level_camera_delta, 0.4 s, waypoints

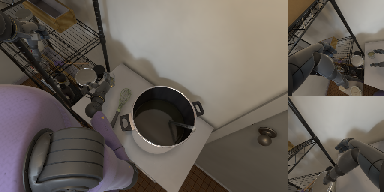R -179 704 445, -54 41 74, 81 0 59, 83, tips 17 -11 104, 26 92 107, 7 92 107. L -313 432 393, 0 100 0, 9 0 -100, 83, tips 17 11 104, 26 -92 107, 7 -92 107. Camera 916, 8 89 45, 100 -9 0

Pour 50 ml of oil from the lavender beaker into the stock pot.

R540580510483528492500i500500500m500500500 L501499500500500500500
